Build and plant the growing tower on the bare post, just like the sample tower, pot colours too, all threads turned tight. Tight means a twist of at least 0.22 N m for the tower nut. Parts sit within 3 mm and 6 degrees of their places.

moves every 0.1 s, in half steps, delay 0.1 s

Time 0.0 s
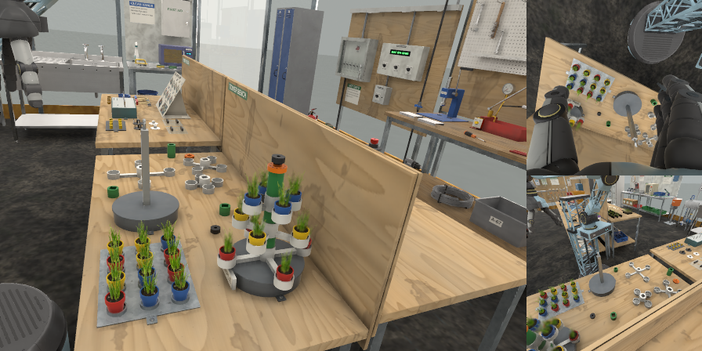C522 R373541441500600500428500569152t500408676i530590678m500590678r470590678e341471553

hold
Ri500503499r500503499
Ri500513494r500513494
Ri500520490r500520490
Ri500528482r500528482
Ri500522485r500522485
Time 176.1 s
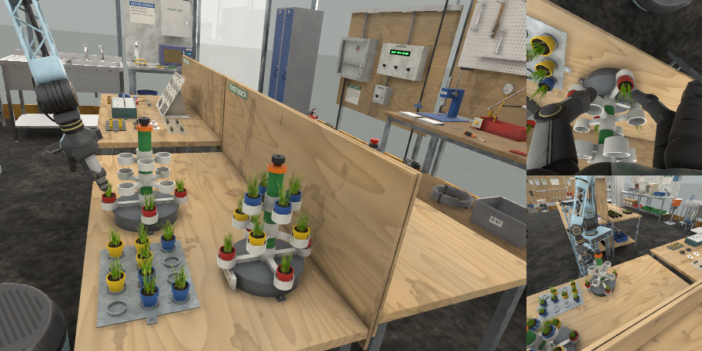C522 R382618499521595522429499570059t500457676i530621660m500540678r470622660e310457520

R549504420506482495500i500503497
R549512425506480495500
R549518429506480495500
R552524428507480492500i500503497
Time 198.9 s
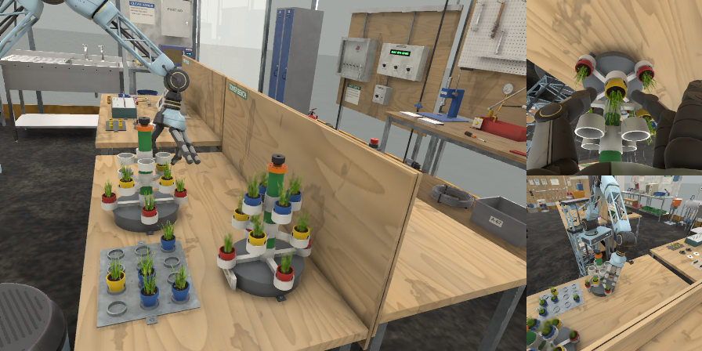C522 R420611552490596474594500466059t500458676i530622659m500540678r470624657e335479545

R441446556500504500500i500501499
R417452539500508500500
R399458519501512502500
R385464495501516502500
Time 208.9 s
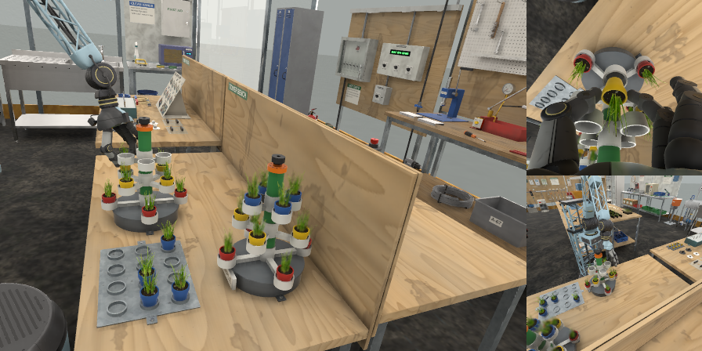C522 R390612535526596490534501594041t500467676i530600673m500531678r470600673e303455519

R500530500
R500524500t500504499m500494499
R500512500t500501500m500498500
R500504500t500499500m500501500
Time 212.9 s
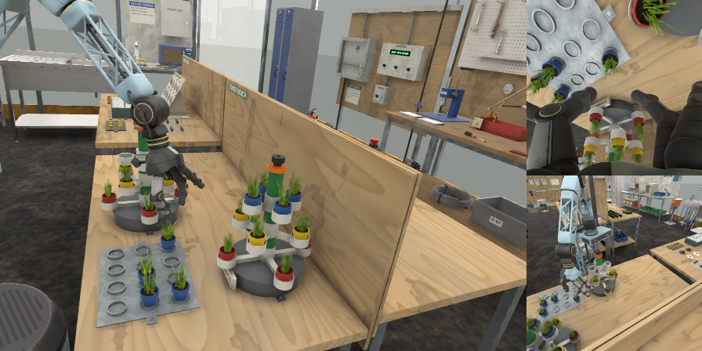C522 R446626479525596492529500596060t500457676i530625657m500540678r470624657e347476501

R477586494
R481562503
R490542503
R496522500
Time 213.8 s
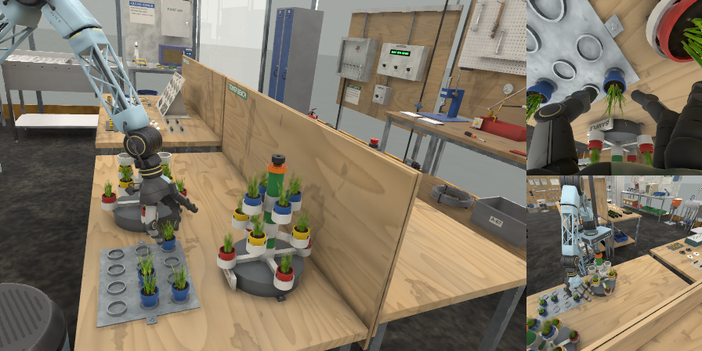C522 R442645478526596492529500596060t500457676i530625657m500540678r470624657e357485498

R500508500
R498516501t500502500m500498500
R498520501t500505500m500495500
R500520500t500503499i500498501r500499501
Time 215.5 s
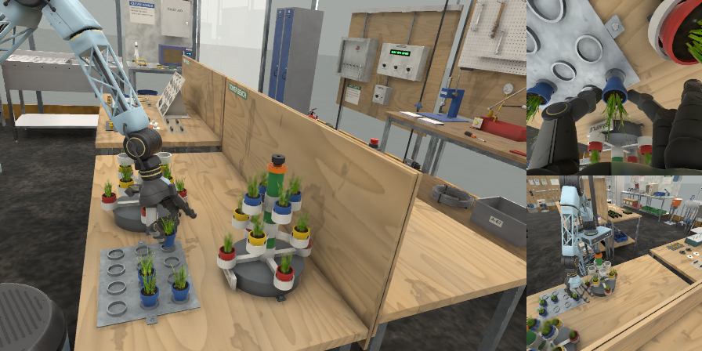C522 R442642477526596492529500596039t500468676i530614665m500531678r470611668e355483497

R485384476500492500500i500493505
R470378477500484500500
R453380479500478500500i500497502r500503498
R440386484501474502500
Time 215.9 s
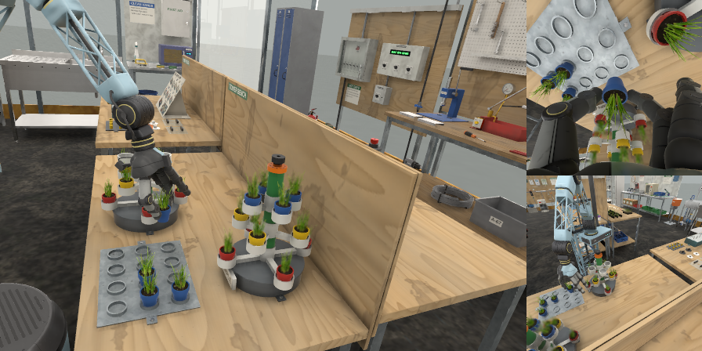C522 R437617472528596495519500598039t500468676i530608670m500531678r470607671e336469491

R427394495501468502500e388440480
R417404509501464502500
R409418529501464502500
R407432546501464502500
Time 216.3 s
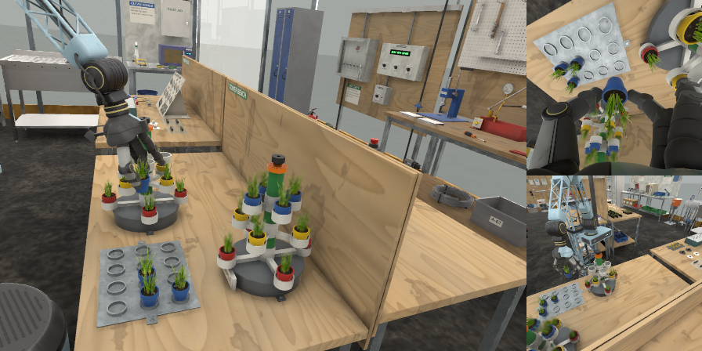C522 R422598473528596501497500600039t500468676i530608670m500531678r470609670e318459489

R407450564501464502500
R409464581501464502500
R423476594501468502500
R438484607501472502500
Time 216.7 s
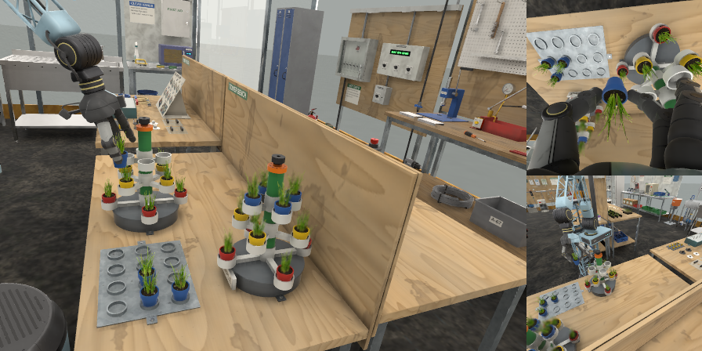C522 R403588488527596508472500596039t500468676i530608670m500531678r470609670e295452493

R462494617501478502500
R481500618501484502500
R495508602501490502500
R502514578
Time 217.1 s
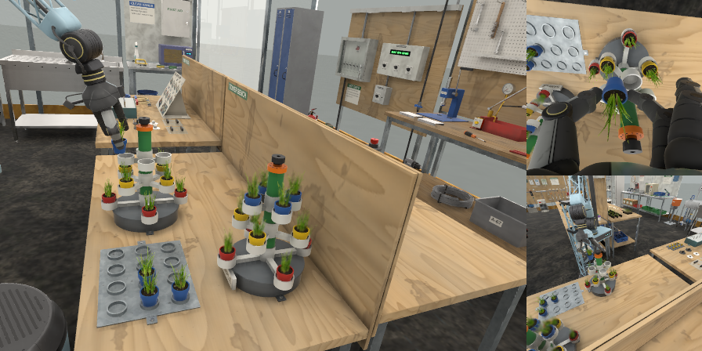C522 R396587514525596511458501591039t500468676i530608670m500531678r470609670e287450499

R504518547
R502520521
R499514507
R499506503
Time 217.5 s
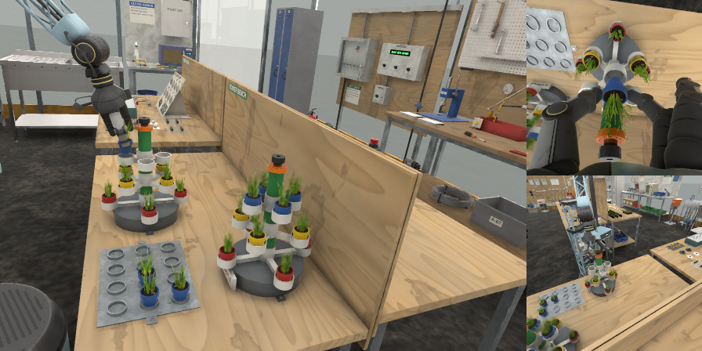C522 R397590520525596511458500591039t500468676i530608670m500531678r470609670e290451499

R500502500
hold
hold
hold
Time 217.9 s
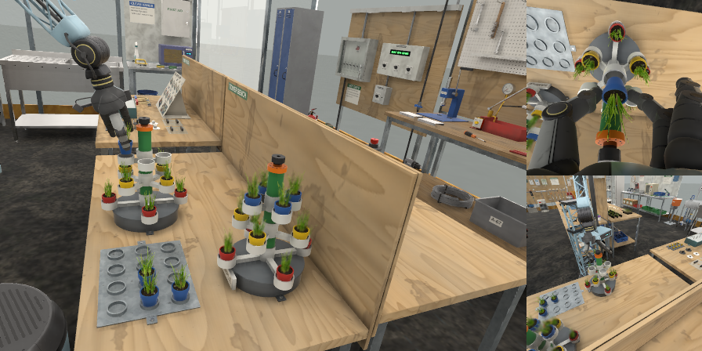C522 R397591520525596512458500591039t500468676i530608670m500531678r470609670e291451499

R500506500
R501512497
R501524497
R499530498
R498530501
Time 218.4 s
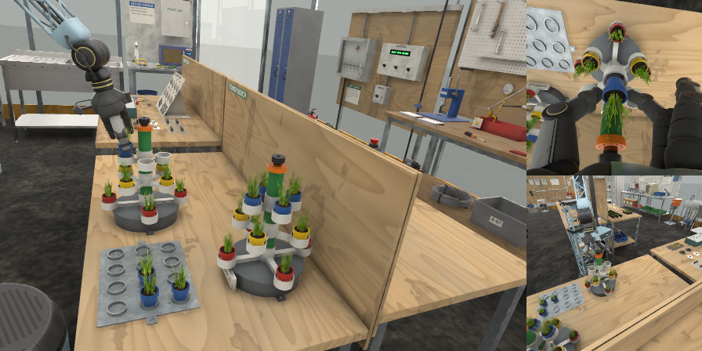C522 R397594520525596512458500591039t500468676i530608670m500531678r470609670e294451499

R500522500t500504499i500499500m500494499r500501499
R500512500t500501500m500498500
R500506500t500499500i500501500m500501500r500501500
Rr500502499
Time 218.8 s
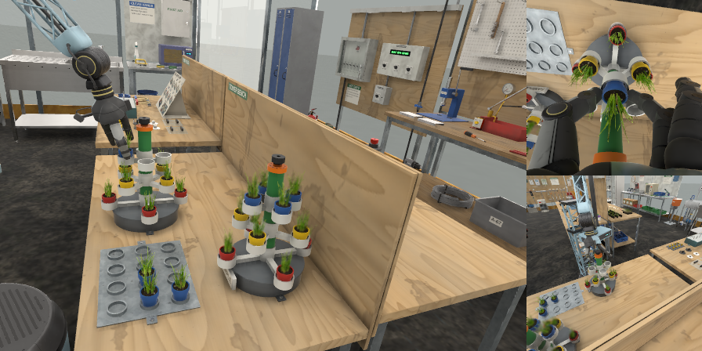C522 R397599520525596512458500591040t500468676i530607670m500532678r470607671e297452498

Rt500499500m500501500
Rt500499500m500501500
Rt500496500m500503500
Rt500491500i500505496m500507500r500505496
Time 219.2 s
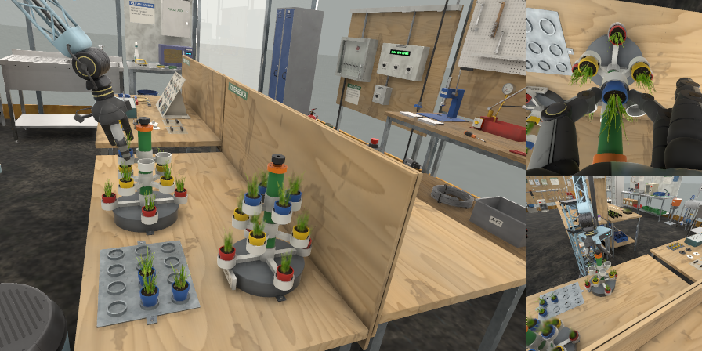C522 R397599520525596512458500591044t500466676i530609670m500534678r470609669e297452498

Rt500490500i500508494m500508500r500510493
Rt500493500i500512490m500505500
Ri500511491r500510492
R500496500i500508493r500507494
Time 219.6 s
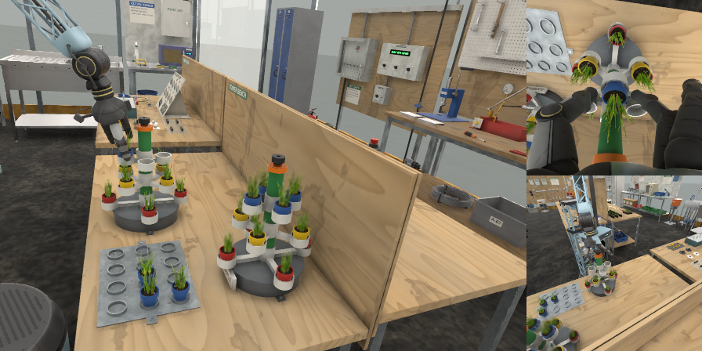C522 R397599520525596512458500591059t500458676i530617663m500540678r470617663e297452498

R496482497i500505496r500506495
R489470492
R475472477
R464484460
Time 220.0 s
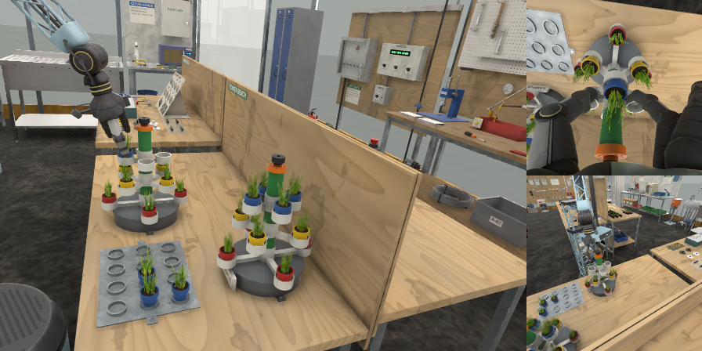C522 R395595519525596512458500591059t500458676i530624657m500540678r470625657e293451499

R459500431500504500500
R463512404500508500500
R473518383500516500500
R483520376499526503500
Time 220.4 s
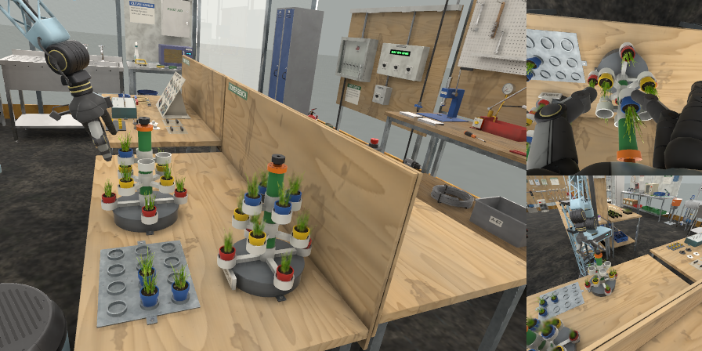C522 R387595499526596511463500593059t500458676i530624657m500540678r470625657e284450497

R494518377499536503500i500500499
R508518381498544501500
R528522389498554501500i500501499
R547528399498560501500
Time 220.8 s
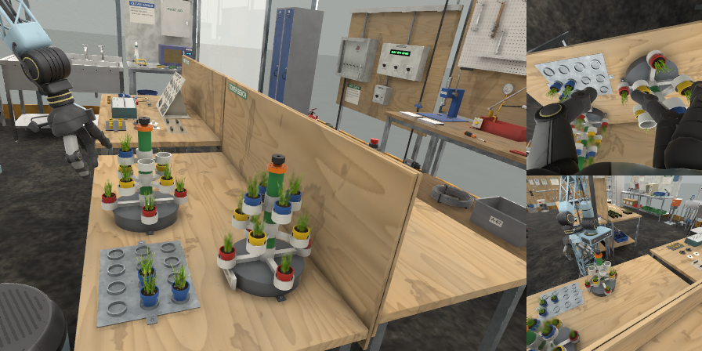C522 R388600474528596503494499600059t500458676i530624657m500540678r470625657e290451492

R560536417498560501500
R567538434497560499500
R572542447497560499500
R578548455497562499500
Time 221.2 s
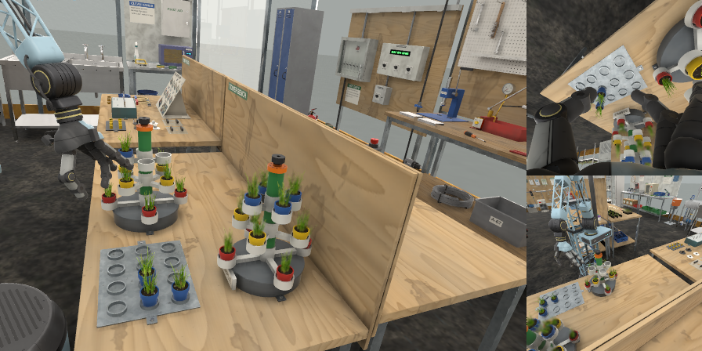C522 R401607458525596491537499593059t500458676i530625656m500540678r470625657e309456490

R584554458497562499500
R589556463497560499500e619556526
R592560465497556499500e616564510
R594568464497552499500e612572489
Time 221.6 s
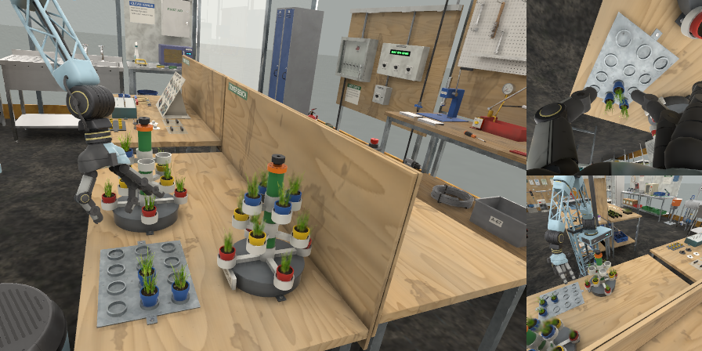C522 R416617450519596482569500572059t500458676i530625657m500540678r470625657e328464493

R592574464499544498500e606578478
R586578462499532498500e600582479
R570576461499520498500
R549570465
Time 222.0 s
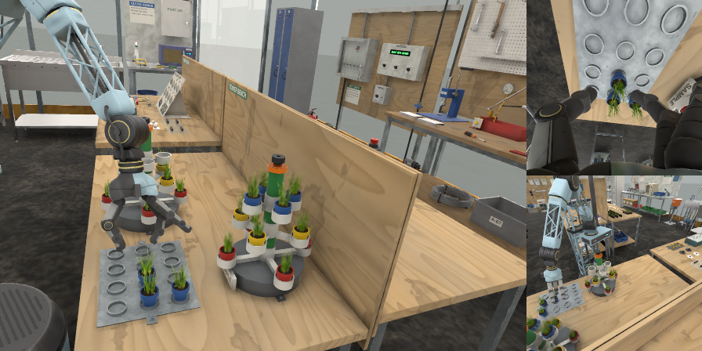C522 R434633441513596477587501549059t500458676i530625657m500540678r470625657e350480489

R528556472
R511542487
R504528500
R502514504
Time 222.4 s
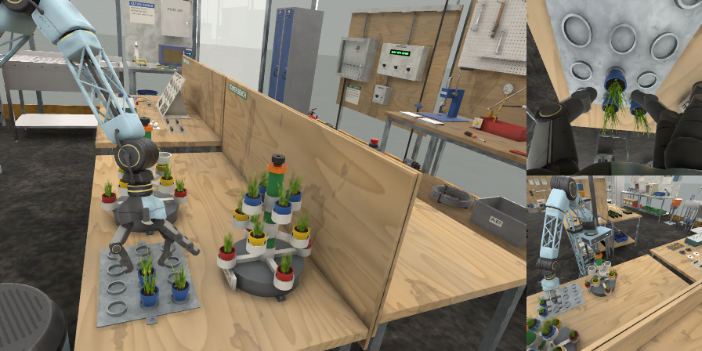C522 R439645436513596476588500547059t500458676i530625657m500540678r470625657e361491485

hold
hold
R500500500
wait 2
R500508500
R500514500t500502500m500498500
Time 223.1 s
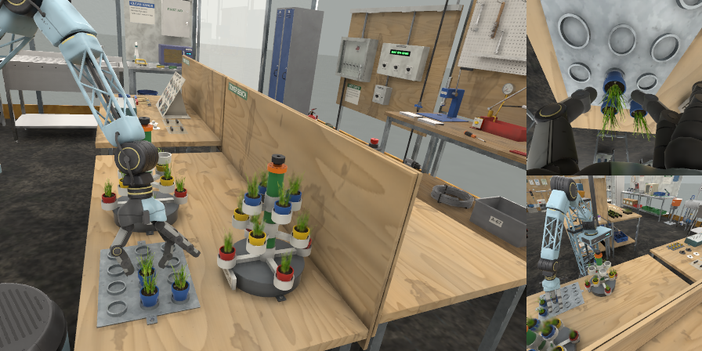C522 R439645436513596476588500548059t500458676i530625657m500540678r470625657e361491485

R500520500t500501500m500499500
R500520500t500504499i500497503m500494499r500498501
R500516500t500502500i500500501m500498500r500500499
R500510500t500505500m500496500r500501499
